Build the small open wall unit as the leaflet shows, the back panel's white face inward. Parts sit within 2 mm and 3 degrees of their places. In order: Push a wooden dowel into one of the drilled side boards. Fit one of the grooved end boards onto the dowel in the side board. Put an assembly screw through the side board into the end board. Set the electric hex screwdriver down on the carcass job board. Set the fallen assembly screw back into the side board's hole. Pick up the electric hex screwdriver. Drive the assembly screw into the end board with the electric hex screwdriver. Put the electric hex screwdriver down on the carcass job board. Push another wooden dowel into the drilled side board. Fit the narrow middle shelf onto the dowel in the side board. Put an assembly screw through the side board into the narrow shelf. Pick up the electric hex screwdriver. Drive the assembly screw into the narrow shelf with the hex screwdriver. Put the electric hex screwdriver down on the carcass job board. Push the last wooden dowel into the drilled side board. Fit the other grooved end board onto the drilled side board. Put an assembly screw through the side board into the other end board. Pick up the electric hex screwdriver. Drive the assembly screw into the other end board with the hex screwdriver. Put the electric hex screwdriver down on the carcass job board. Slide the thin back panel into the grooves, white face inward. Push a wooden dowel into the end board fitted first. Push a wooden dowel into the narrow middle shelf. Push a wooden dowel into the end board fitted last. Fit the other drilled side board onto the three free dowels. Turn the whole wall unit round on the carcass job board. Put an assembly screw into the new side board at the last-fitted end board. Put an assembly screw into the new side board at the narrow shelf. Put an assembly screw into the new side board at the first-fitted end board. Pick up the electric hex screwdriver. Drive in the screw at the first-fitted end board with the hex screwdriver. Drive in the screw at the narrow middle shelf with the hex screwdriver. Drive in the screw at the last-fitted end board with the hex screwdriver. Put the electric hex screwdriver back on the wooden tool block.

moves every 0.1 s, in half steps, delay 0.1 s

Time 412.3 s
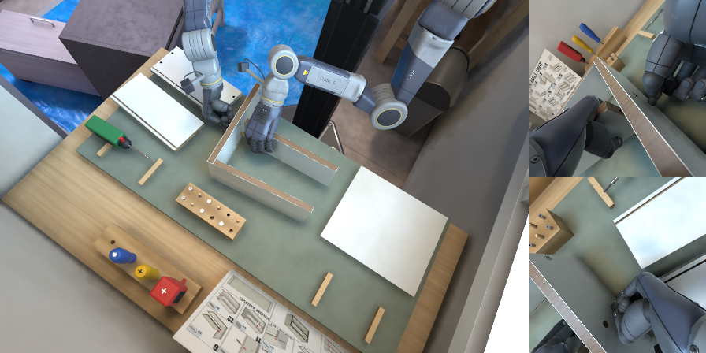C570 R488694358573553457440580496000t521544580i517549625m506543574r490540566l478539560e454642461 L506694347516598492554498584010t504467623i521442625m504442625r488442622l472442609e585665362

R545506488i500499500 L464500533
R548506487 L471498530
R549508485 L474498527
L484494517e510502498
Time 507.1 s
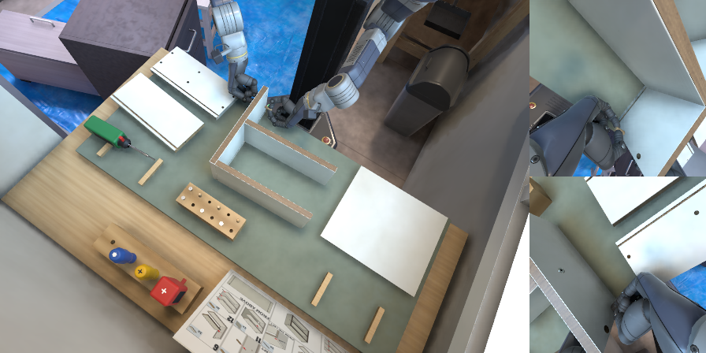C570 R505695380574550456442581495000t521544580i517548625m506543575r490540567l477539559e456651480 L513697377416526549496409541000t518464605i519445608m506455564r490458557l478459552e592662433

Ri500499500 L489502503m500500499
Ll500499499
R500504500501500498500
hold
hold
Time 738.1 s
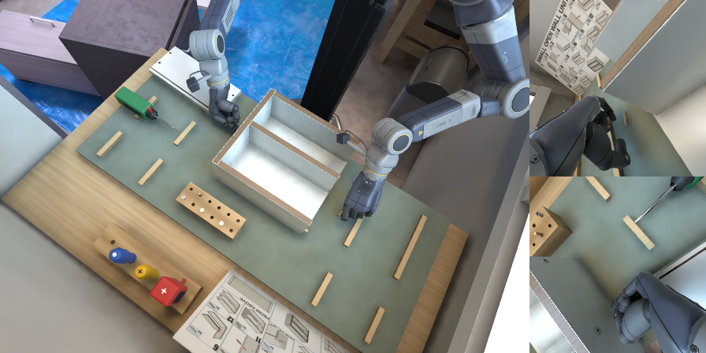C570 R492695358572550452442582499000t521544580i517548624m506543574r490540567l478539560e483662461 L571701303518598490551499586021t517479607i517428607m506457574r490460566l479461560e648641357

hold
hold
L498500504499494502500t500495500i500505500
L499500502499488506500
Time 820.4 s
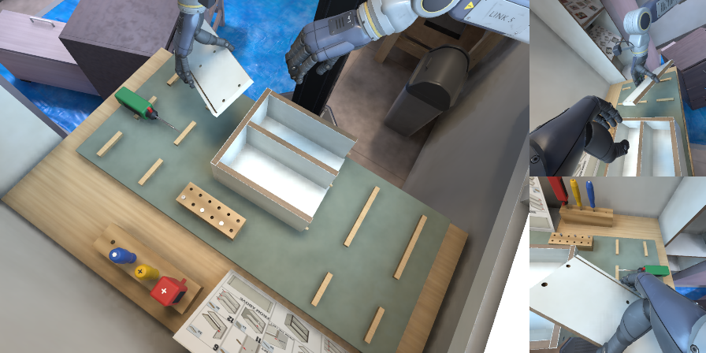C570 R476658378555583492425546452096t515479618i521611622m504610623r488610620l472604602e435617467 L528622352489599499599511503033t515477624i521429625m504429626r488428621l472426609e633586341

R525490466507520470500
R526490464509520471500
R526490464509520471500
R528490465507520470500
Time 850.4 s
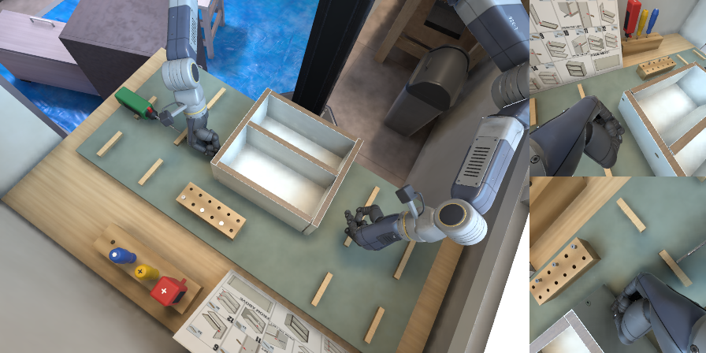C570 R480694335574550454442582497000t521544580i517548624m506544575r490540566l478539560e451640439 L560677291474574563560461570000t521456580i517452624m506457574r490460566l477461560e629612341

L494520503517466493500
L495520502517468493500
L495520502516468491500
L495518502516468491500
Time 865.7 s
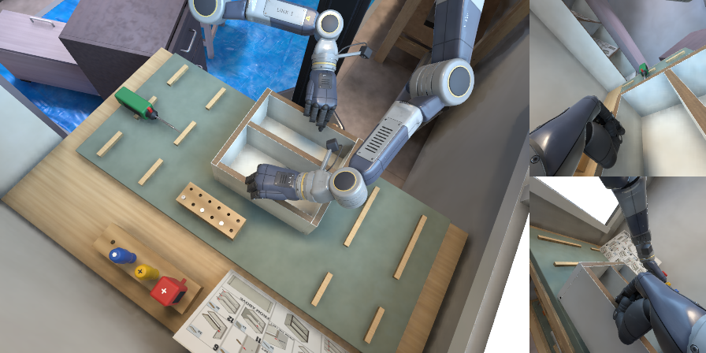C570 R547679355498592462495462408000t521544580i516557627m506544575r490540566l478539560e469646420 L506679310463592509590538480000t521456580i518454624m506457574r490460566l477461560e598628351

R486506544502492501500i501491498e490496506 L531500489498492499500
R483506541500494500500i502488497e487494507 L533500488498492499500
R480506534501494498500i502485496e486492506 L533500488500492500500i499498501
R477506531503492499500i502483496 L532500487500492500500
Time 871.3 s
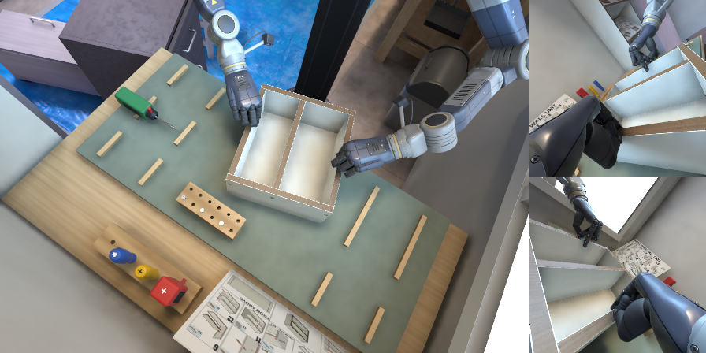C570 R502678351515593466534463414000t523547579i518545623m506544574r490540566l478539560e437604442 L556678326462592493591538517000t521456580i517453624m506457574r490460566l477461560e657640382

R462506464496498503500t500498501 L519508524499492497500e524506544
R462506464498498504500t500498502i502490495 L517508527499492497500e524506544
R461506462497500505500t500498502i502491496 L515508528501494498500e522504543
R466506462495500504500t500497502 L513508527501494498500i505520490e521504542
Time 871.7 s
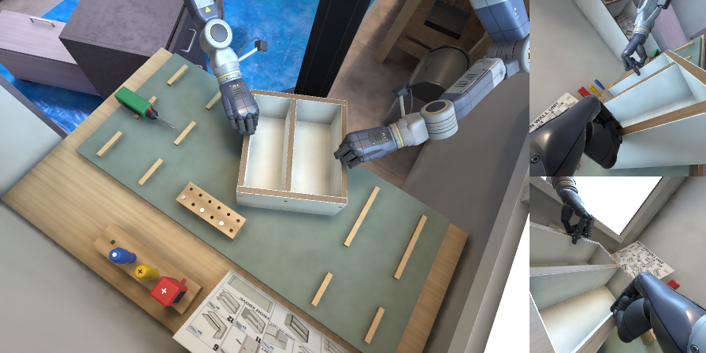C570 R500678345517593467538463415000t522546579i518543623m506544574r490540566l478539560e438604438 L558678332463592491590538521000t521456580i517454624m506457574r490460566l477461560e660640388

R467506460496498503500i501493497 L512508529501494498500e521504542
R467506460496498503500t500497502 L508508531501494498500i505519490
R468508458495500504500t500498502i501493497 L505508534501494498500
R472508458495498504500t500498502 L503508533501494498500i505519491
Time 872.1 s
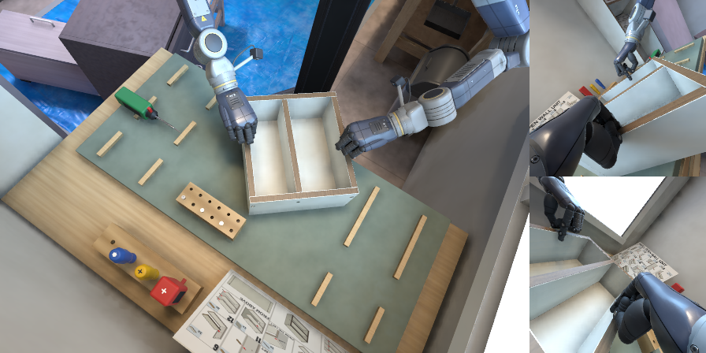C570 R500678338519593468542463417000t521544580i518542623m506544574r490540566l478539560e440604433 L559679338463592489588539526000t521456580i517453624m506457574r490460566l477461560e663640393

R475508457496498503500t500498502 L499506536501494498500i505520490
R479508458495498502500i501495498 L496506534502494496500
R482506457494498503500 L493508535502494496500
R481508454495498502500i500497499 L490508536501496498500i505521490
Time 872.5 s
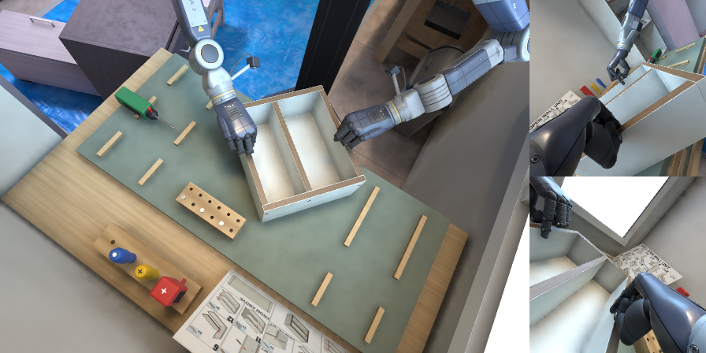C570 R500678332520593469546463419000t520543580i519541622m506544574r490540566l478539560e442605427 L559679345464592486587539530000t521456580i517452625m506457574r490460566l477461560e663642399

R482508452495500502500i500499499 L487508534503496499500
R480508451496500503500t502500501i499500500 L481508531504496497500
R480508449495498502500i499502501 L478508529504496497500
R481508447494498503500i498506503 L473508526501496498500
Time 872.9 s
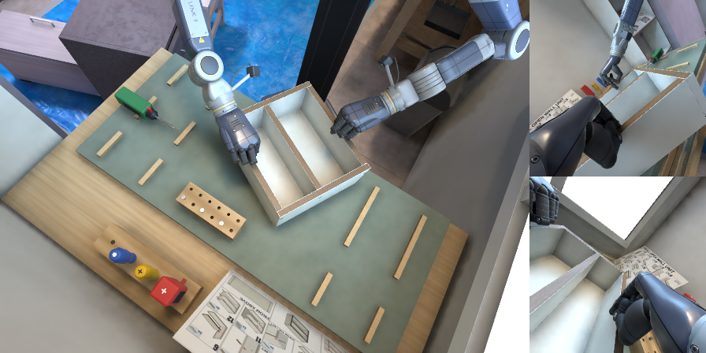C570 R502678325522593470550464421000t522543581i519536620m506544574r490540566l478539560e445606421 L556679350465592485586538534000t521456580i517452624m506457574r490460566l477461560e660648405

R481506445495498504500t500501501i497509504e526516459 L470508523501496498500e496506512
R484504444496498503500t500502501i497510504e529516459 L469508520503496499500e499500502
R485504442497498501500t499502500i497512505e530510455 L468508517503496499500e494506503
R486504445496498503500t499502499i496513505e533508454 L467508516501496498500e493506501
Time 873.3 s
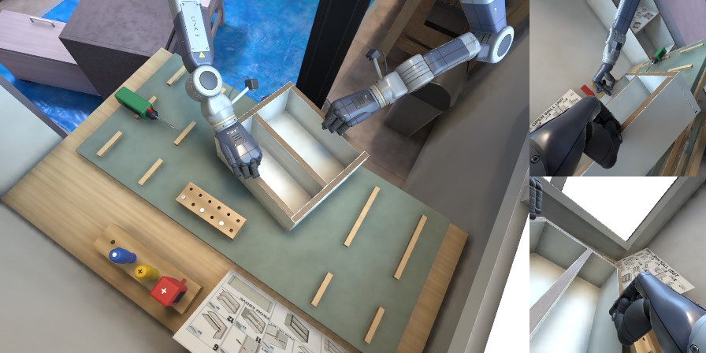C570 R503678316523593471553463424000t522542581i519538620m506544574r490540566l478539560e450610414 L550679352465592484584538538000t521456580i517453624m506457574r490460566l477461560e654653407

R486504450496498503500i496514505e531506458 L467508516501496498500e497502496
R484504458i495516505e528504465 L474508516i504518491e504498497
R484502467i495518506e521502473 L481508515501500498500e508496502
Ri495518506e516498479
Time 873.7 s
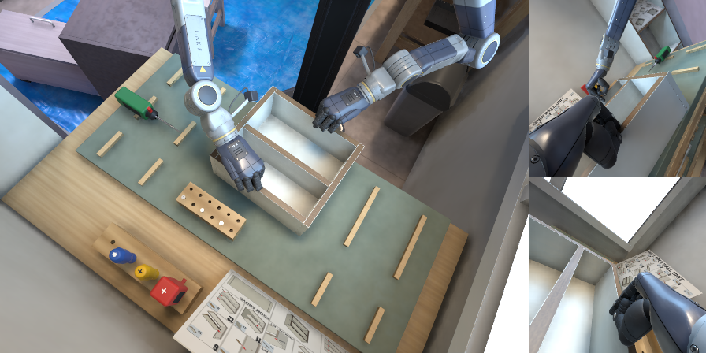C570 R505679310523593471556463426000t521542581i519539621m506544575r490540566l478539560e454611410 L544679353466592482583538541000t521456580i517453624m506457574r490460566l477461560e649657406

Ri495519505 L493508512502502501500
Ri494520506
Ri494522506
R482502482497502501500i494523506
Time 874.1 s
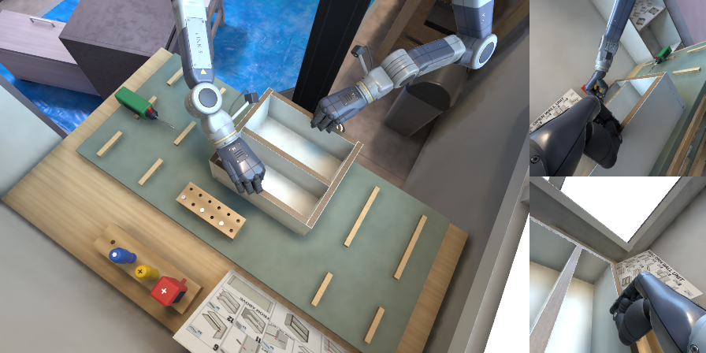C570 R505679309523593471556463426000t521543581i518541622m506544575r490540566l478539560e454611410 L544679353466592482582539542000t521456580i517452625m506457574r490460566l477461560e649657406

hold
hold
R482502484i493524505
Ri493525505
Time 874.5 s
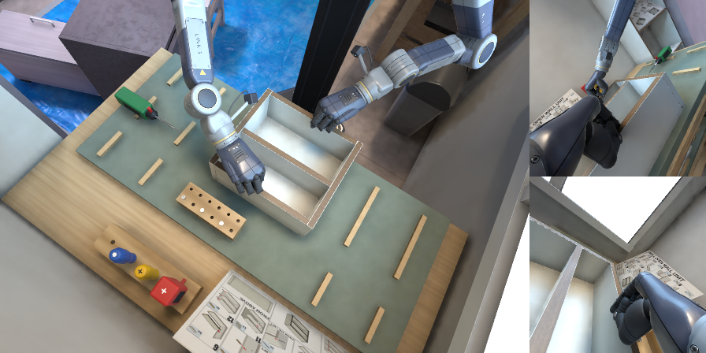C570 R505679309524593471556463426000t521544580i518542622m506544575r490540566l478539560e454611409 L544679353466592482582539542000t521456580i517451625m506457574r490460566l477461560e649657406

R483502484i493526505 L495506509
R486500488 L495506504
R490498493i494523504 L494506499i505522490
R495498497i494522503 L492502494
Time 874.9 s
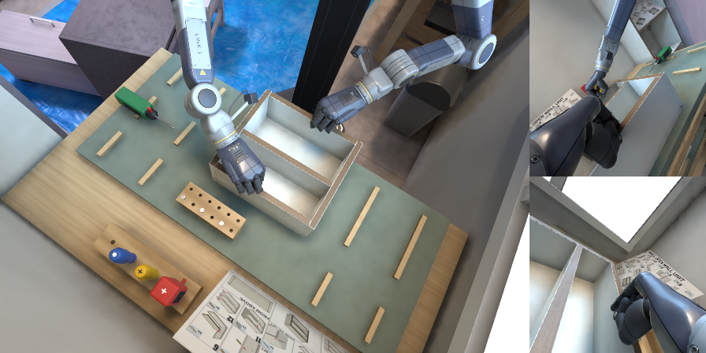C570 R505679309523593471556463426000t521544580i517548625m506544575r490540566l478539560e454611410 L543679353466592483582538542000t521456580i517452624m506457574r490460566l477461560e648657405

R503496504 L490492488t500499500
R506492510497502501500i495517502 L488482485
R507480513i496509500 L489462487t500498499i504516491
R509464514i497503500 L489444494500500500500i503512493
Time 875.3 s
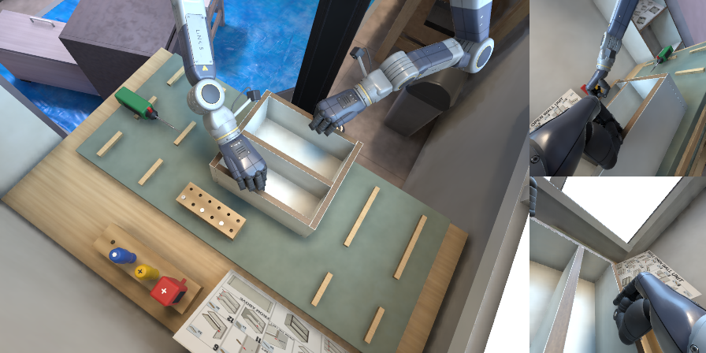C570 R506678311522593470555463426000t521544580i515563628m506544575r490540566l478539560e452610411 L542677350467593483583537542000t521458581i519462621m506457574r490460566l477461560e646658403

R507452513i501489498 L492444503501494498500t500498499i500498501
R502446510i502486497 L496454507502486496500i499493503
R501456507i502487497 L500470513505478494500i499493503
R500472504i501494498 L504482518507472490500i499495502
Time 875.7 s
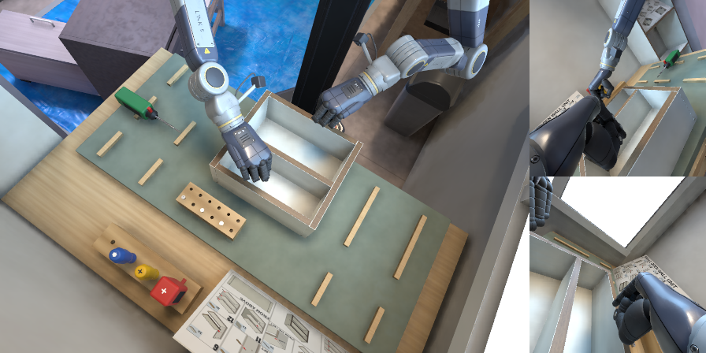C570 R507666313522593469555462426000t521544580i517551625m506544574r490540566l478539560e449598413 L542664350470594482580535548000t521457581i519460621m506457574r490460566l477461560e639661400

R499488502 L508488520508468489500i499495502
L508490520510466489500
L506490519509464491500
Ri500502501 L506490519507466490500
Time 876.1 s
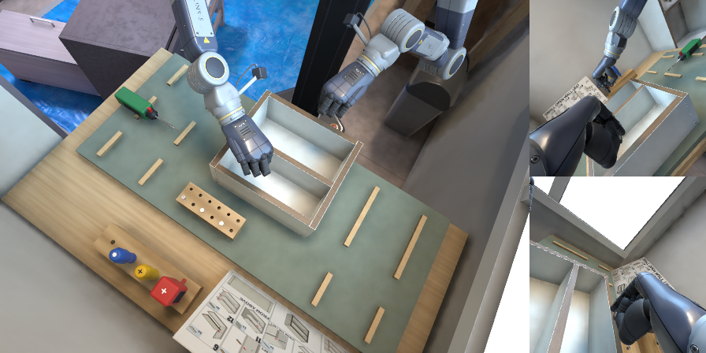C570 R508663314522593470555462426000t521544580i518545624m506544574r490540566l478539560e449596413 L545662355480597483568526569000t521456580i518454623m506457574r490460566l477461560e627666405

L506492519508468489500
L506492519508470489500
L502494513507478490500
L500496509505486494500
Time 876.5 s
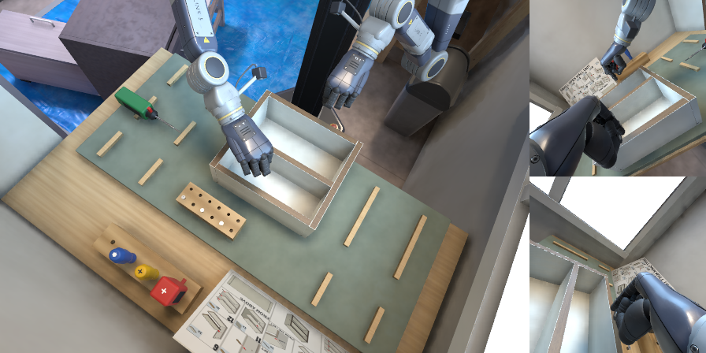C570 R508663314522593470555462426000t521544580i518547624m506544575r490540566l478539560e449596413 L548660359491599486551517585000t521456580i518454624m506457574r490460566l477461560e619667399

hold
hold
hold
hold
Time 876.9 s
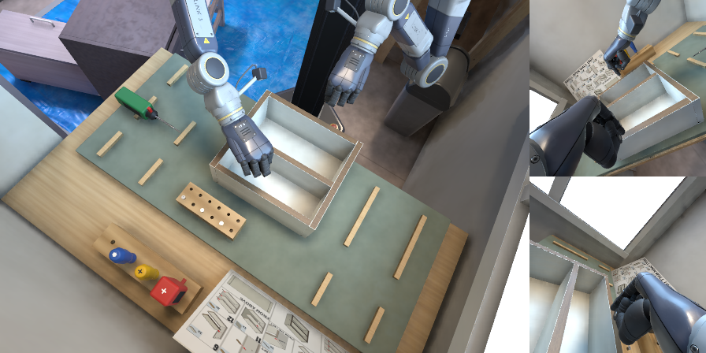C570 R508664314522593470555462426000t521544580i518547624m506544575r490540566l478539560e449596413 L548660360493599487547515587000t521456580i518454624m506457574r490460566l477461560e618666397

hold
R498502499
hold
hold
hold
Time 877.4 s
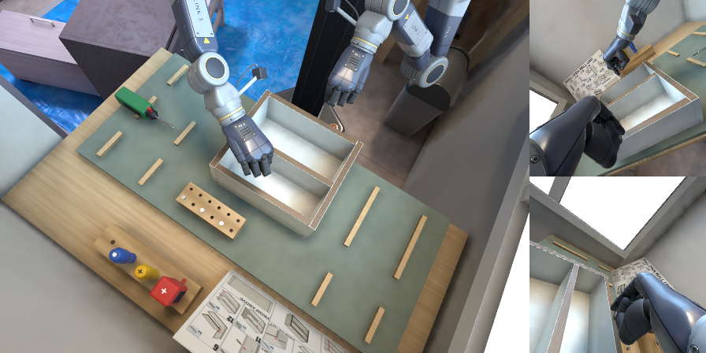C570 R508663314522593470555462426000t521544580i518547624m506544575r490540566l478539560e449596413 L548660360493599487547515587000t521456580i518454624m506457574r490460566l477461560e618666397

B504499495
B514497481
R495506497 B526495465
B532494456
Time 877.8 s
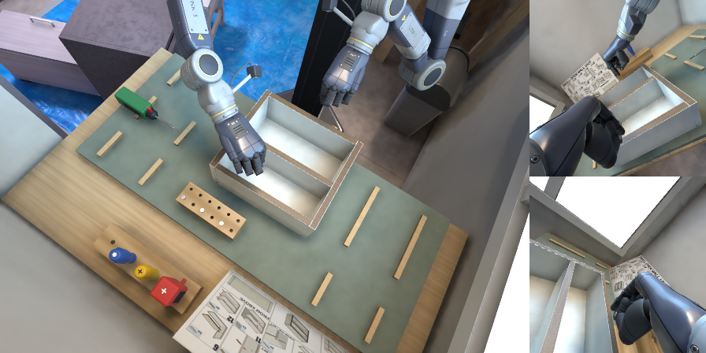C570 R497663313520593468551462423000t521544580i518547624m506544575r490540566l478539560e444596414 L541659357492599487552515584000t521456580i518454624m506457574r490460566l477461560e612666389

B530494459
B521496473
hold
hold
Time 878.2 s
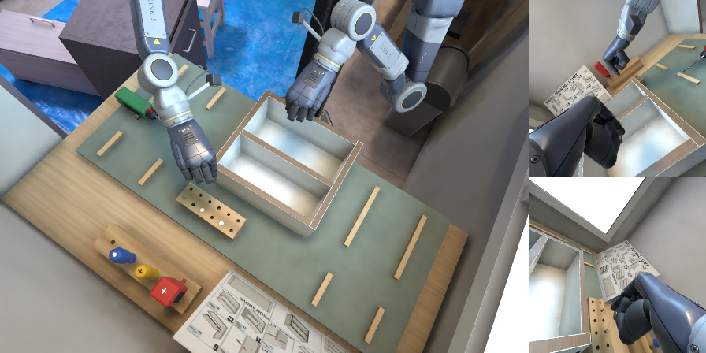C570 R478665309518593467544462418000t521544580i518547624m506544575r490540566l478539560e435596417 L525660349492599489559514579000t521456580i518454624m506457574r490460566l477461560e601666378

R508494511
hold
hold
hold
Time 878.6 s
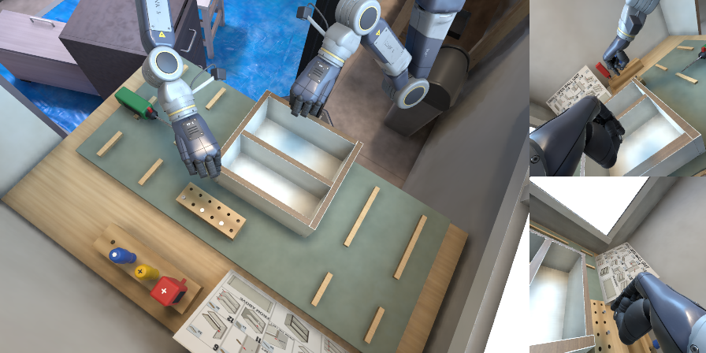C570 R480663311518593467544462419000t521544580i518547624m506544575r490540566l478539560e436596417 L527660351491599488559515579000t521456580i518454624m506457574r490460566l477461560e601666378

hold
hold
hold
L496500503
